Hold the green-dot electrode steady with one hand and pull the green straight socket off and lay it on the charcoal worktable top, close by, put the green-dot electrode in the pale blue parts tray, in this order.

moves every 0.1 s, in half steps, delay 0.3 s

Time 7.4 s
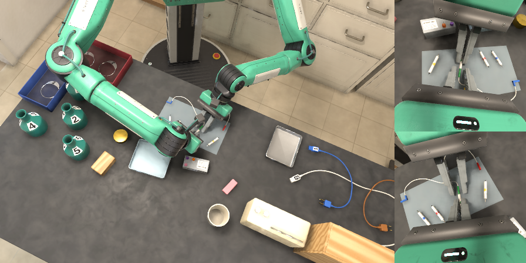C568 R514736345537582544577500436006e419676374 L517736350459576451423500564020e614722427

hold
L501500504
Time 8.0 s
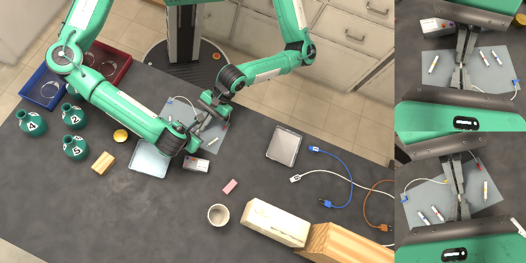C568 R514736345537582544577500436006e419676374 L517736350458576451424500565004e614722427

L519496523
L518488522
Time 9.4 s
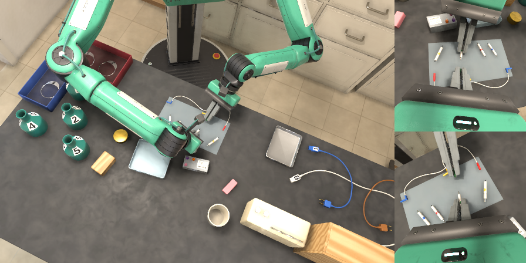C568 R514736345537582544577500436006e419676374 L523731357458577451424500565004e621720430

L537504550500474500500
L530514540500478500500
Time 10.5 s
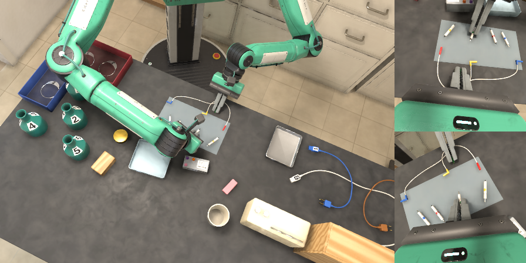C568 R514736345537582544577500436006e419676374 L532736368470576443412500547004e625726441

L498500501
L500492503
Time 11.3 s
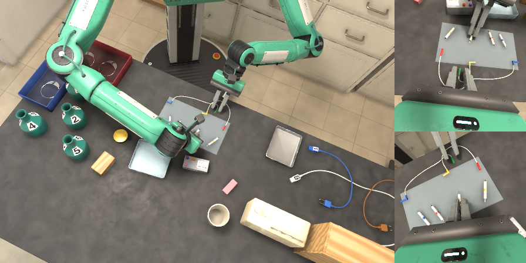C568 R514736345537582544577500436006e419676374 L532732369470577443412500547018e625725439

R452468469500530500500e453482518 L502448506500500500540
R447484466500534500500e451484519 L501468504500500500540
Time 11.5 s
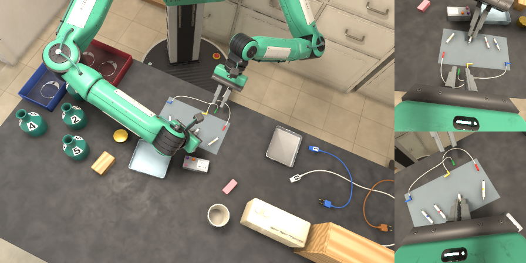C568 R512731344538582542574500433006e416674374 L533724369470576443412500547030e625722436

R443492464500534500500
R443494464500534500500
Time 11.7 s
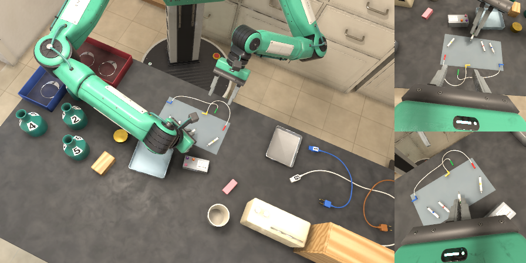C568 R508726341542582539567500426006e411672376 L533717370470577443412500547070e625719433

R444494463500534500500
R444496463500534500500
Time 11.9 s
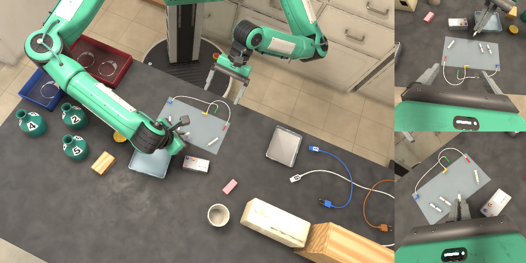C568 R502724337547582533558500418006e406670378 L533713371470577443412500547110e624718431

R443500464499534498500
R447506466497532500500
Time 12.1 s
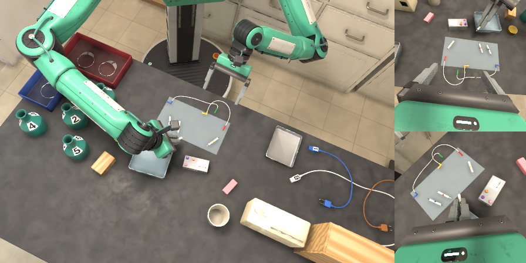C568 R496724333550582527547500412006e400669381 L533713371470577443412500547110e624718430

R452512469498530501500
R462516474500526500500
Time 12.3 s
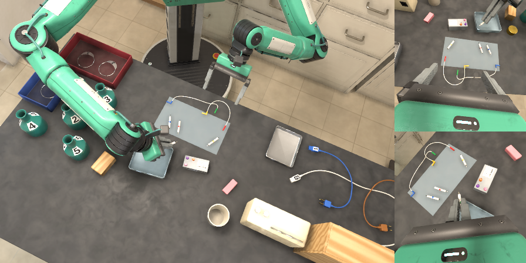C568 R490724329553582521535501406006e396669383 L533713371470577443412500547110e624718430

R471518483500518500500
R482512491500510500500
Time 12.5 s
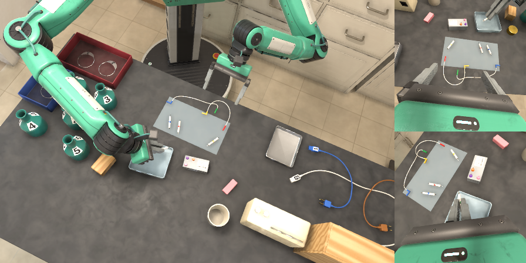C568 R484724325556582513524500403006e391669386 L533713371470577443412500547110e624718430

R493504498
hold
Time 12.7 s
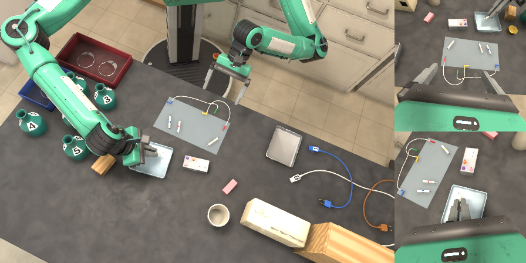C568 R480726322557582509516500401006e389669388 L533713371470577443412500547110e624718430

hold
hold
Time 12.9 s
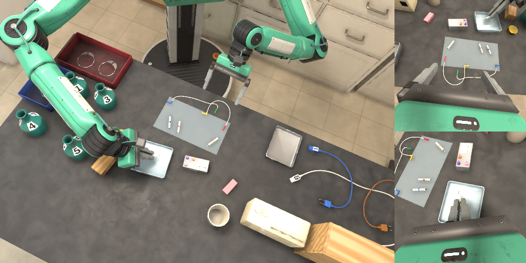C568 R477728320557582506510500400006e388670389 L533713371470577443412500547110e624718430

hold
hold
R504498502
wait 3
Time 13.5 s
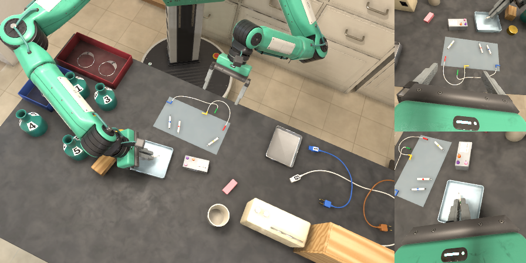C568 R477728320557582506509500400006e388670389 L533713371470577443412500547110e624718430

R501510502
R501522502
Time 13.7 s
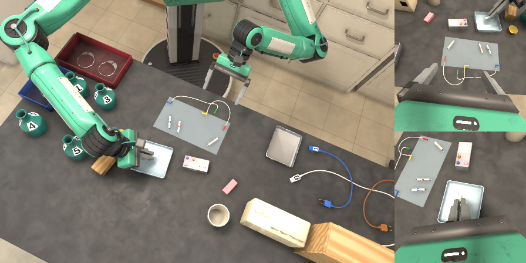C568 R477728320557582506509500400006e388670389 L533713371470577443412500547110e624718430

R500526503
R501524504
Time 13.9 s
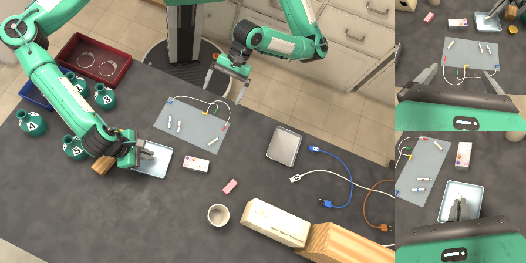C568 R477728320557582506509500400006e388670389 L533713371470577443412500547110e624718430

R503518503
R501512502
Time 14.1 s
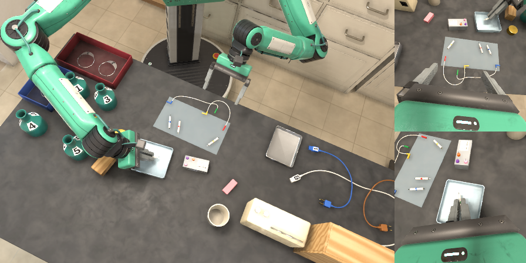C568 R477731320557582506509500400006e388671389 L533713371470577443412500547110e624718430

R501506502
hold
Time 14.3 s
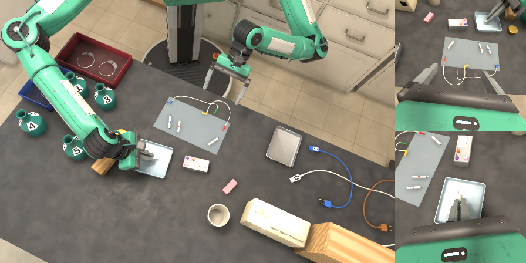C568 R477734320557582506509500400006e388673389 L533713371470577443412500547110e624718430

hold
R503498503500500500516
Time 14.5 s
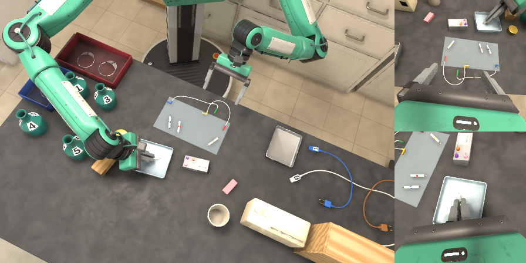C568 R477735320557582506509500400006e389673389 L533713371470577443411500547110e624718430

hold
hold
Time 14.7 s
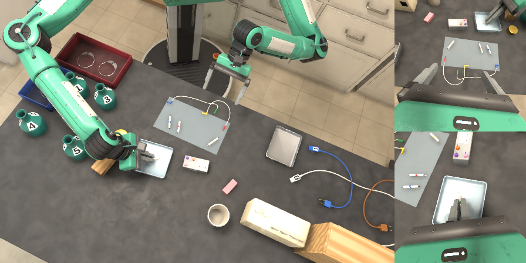C568 R477736320557582505509500400006e389673389 L533713371470577443412500547110e624718430

hold
R498490501e502492499
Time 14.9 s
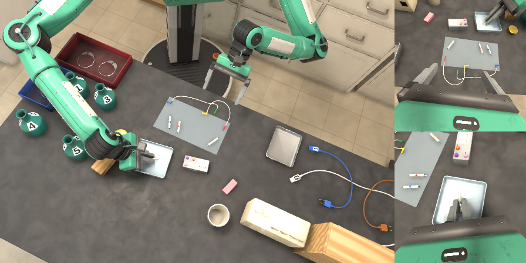C568 R477736320557582506509500400020e389673389 L533713371470577443412500547110e624718430

R497474503e500484497
R496452501
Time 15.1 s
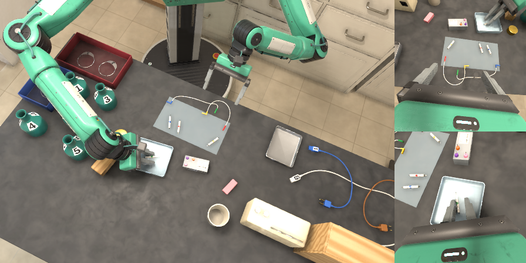C568 R477736320557582506509500400022e389673389 L533713371470577443412500547110e624718431

R493436501
R493426501500500500540
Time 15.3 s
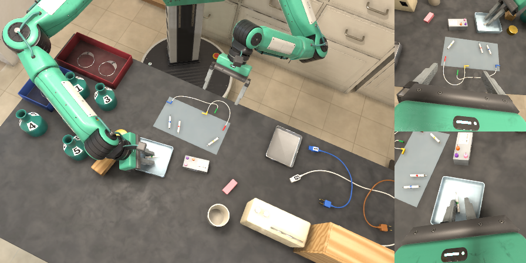C568 R477734320557582506509500400022e389673389 L533713371470577443412500547110e624718431

R491422502500500500540
R494428502500500500540
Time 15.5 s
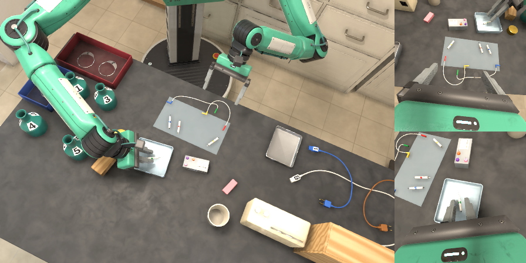C568 R476729320557582506509500400022e388670389 L533713371470577443412500547110e624718431

R496446501500500500540
R498468501500500500540
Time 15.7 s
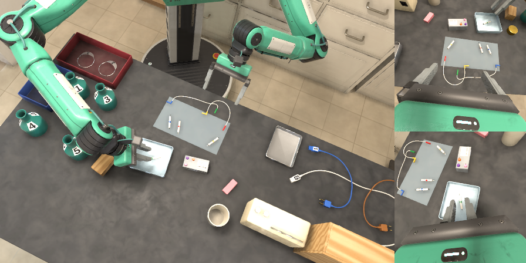C568 R475721320557582506509500400034e387668390 L533713371470577443412500547110e624718431

R501486502500500500526
hold
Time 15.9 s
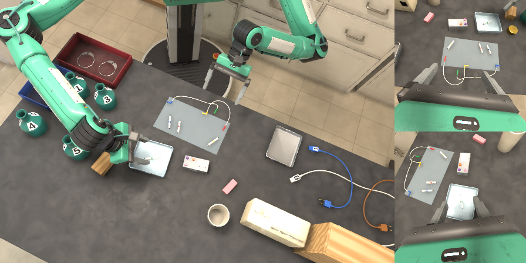C568 R475714320557582505509500400073e386665390 L533713371470577443412500547110e624718431

R501498502
hold
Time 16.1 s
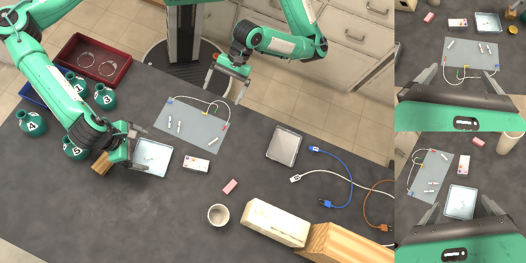C568 R474712320557582505509500400110e385664390 L533713371470577443412500547110e624718431

hold
hold
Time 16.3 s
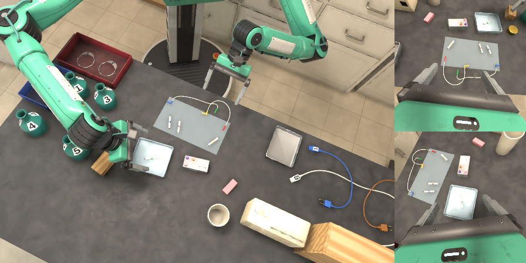C568 R474712320557582505509500400110e385664390 L533713371470577443412500547110e624718431

hold
hold
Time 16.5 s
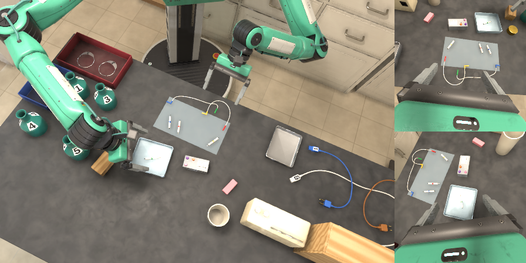C568 R474712320557582505509500400110e385664390 L533713371470577443412500547110e624718431

hold
hold
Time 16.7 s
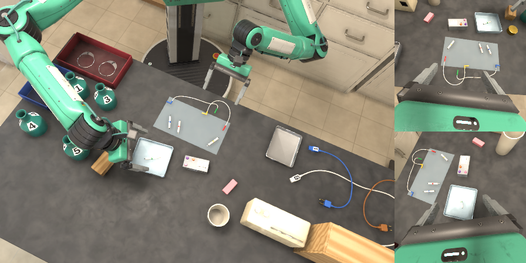C568 R474712320557582505509500400110e385664390 L533713371470577443412500547110e624718431

hold
hold
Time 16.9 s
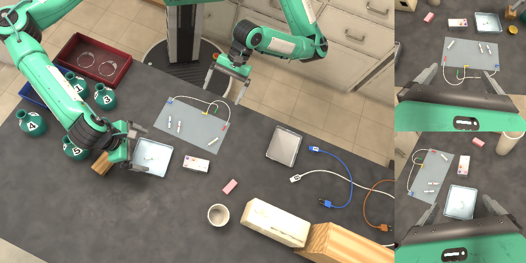C568 R474712320557582505509500400110e385664390 L533713371470577443412500547110e624718431

done
